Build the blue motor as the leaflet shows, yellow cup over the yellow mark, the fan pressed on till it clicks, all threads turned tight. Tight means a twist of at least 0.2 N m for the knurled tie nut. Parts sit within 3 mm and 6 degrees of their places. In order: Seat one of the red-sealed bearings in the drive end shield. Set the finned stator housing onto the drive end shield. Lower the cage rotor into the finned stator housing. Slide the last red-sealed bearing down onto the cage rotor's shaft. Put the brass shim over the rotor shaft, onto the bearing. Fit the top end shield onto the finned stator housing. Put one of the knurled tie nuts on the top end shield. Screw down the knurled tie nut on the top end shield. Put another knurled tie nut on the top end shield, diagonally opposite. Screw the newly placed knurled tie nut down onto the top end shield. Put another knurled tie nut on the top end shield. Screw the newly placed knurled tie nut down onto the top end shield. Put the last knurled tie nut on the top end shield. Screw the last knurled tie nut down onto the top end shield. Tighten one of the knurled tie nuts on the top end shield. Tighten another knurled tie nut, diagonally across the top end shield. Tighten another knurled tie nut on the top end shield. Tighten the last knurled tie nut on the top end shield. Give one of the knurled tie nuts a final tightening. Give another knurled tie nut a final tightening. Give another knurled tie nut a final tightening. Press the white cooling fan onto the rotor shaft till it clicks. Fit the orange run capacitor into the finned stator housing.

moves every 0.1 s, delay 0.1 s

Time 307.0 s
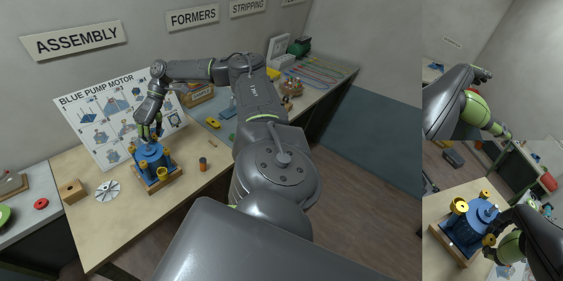C545 R447612369494600493451491413019t515530625i524565626m507564626r490540566l479539560e522552361 L372502197424517563565529570096t515512623i521394624m504394625r487393622l472396602e445522114 E435545

Rt501513496i499493498m499492496l500500499
Rt504535484i497483493m499481491r500500497l500500498
Rt505541478i497480491m499478489l501500497
Rt505539480r500500497
Rt505539480i497479492r500500497l501501497
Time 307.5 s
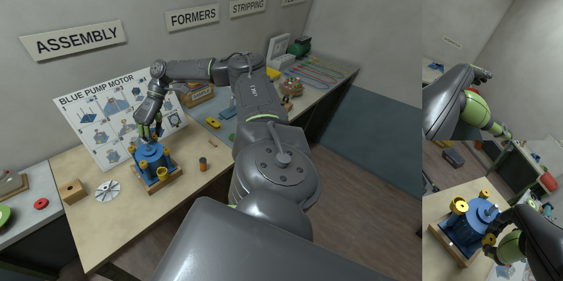C545 R447612369494600494451491413016t516532624i525562625m510563625r490540563l479539558e522552361 L372502197424517563565529570096t515512623i521394624m504394625r487393622l472396602e446522114 E435545

Rt505544475i495478491m494476488r500500497
Rt506547471i494477490m494474486r500500497l501500498
Ri494477489r500500497l500500498
Rt507540478i497479491m498477488l500500498
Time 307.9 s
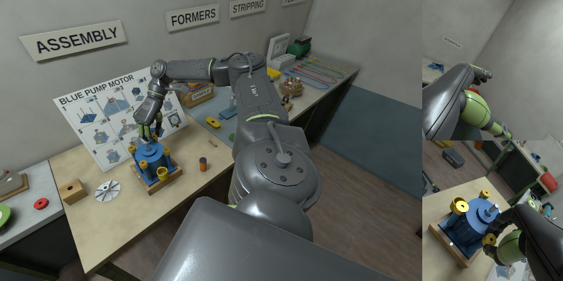C545 R447612369494600493451491413015t514532624i521562625m506563625r490540560l479539555e522552361 L373502197424517563565529570096t515512623i521394624m504394625r487393622l472396602e446522114 E435545

Rt507535483i501481492m500480490r500501497l500500498
R499499500500502501500t508538480i499479491m500478489l500501498
R501498499500509500500t505531486i497484494m499482492
R501498498500515500500t504528489i497486495m499484493r499501499
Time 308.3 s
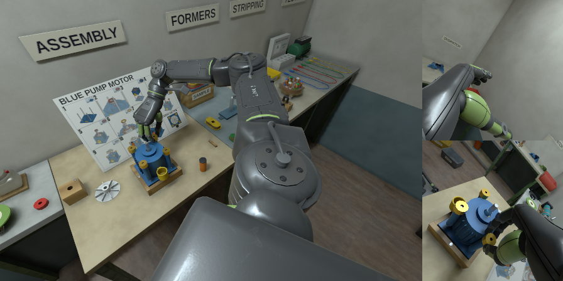C545 R447612369493600493449491414015t515532624i524562625m506562625r491541557l479540552e523552361 L372502197424517563565529570096t515512623i521394624m504394625r487393622l472396602e446522114 E435545

R500498499500518500500t505530487i497484494m499483492l500501499
R500498499500517501500t507533485i496483494m500481491r499501499
R500498499500510501500t509536482i496483493m499480490r500502499l500501499
R500498500500504500500t510537481i497482493m500479489
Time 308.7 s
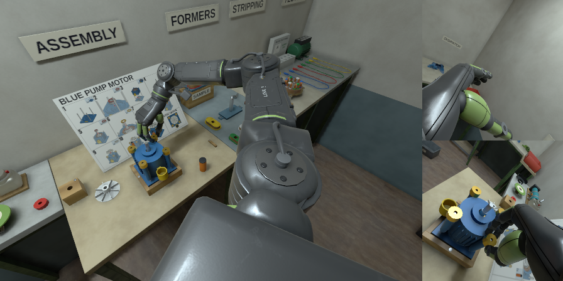C545 R447612369492600495431490429015t511532624i524561625m505563626r490542556l478541551e530552360 L372502197424516563565529570096t515512623i521394624m504394625r487393622l472396602e445522114 E435545

R499498500
Rt511537481
Rt516537482
Rt521536481m496478489
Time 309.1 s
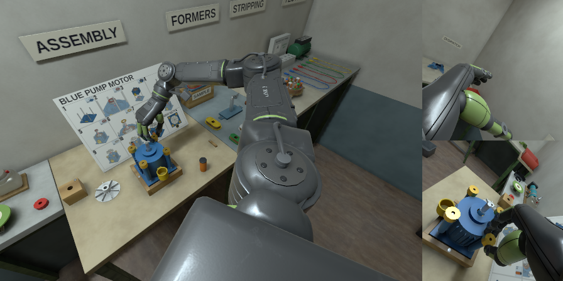C545 R447612369492600495429491430014t513532624i526560625m510562626r490543556l478542551e531552360 L372502197424517563565529570096t515512623i521394624m504394625r487393622l472396602e446522114 E435545

hold
Rt518537481i494482492m498480490
Rt506518490i495486494m505491495
Rt498510493i496486494
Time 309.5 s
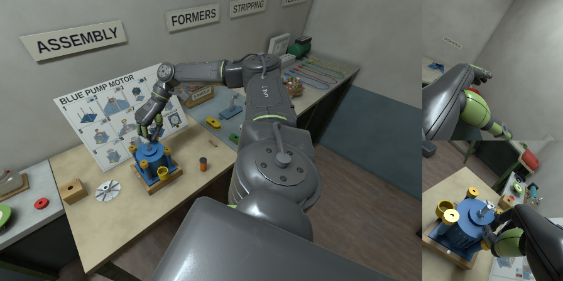C545 R446612368492600494430491429000t535559611i524556623m502551622r490543556l478542551e531552361 L372502197424517563565529570096t515512623i521394624m504394625r487393622l472396602e446522114 E435545

Rt494508495i497486494m503496497
Rt493508495m501496497
Ri498485493m500497498
Rt496506496m500497498
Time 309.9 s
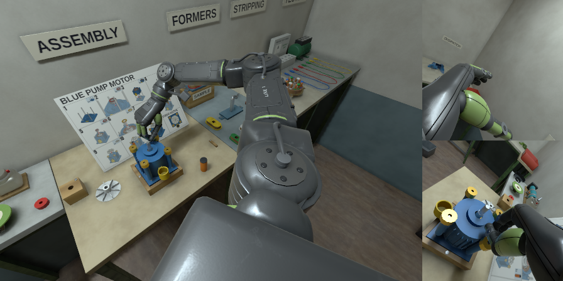C545 R446612368492600495430490430000t533563609i521557624m506553622r490543556l478542551e532552360 L373502197424517563565529570096t515512623i521394624m504394625r487393622l472396602e446522114 E435545

Rm500498498
Rt496505496i499484492
hold
Rt498504497i500488495m500498499
R506496502t500500499i500497499m500499500
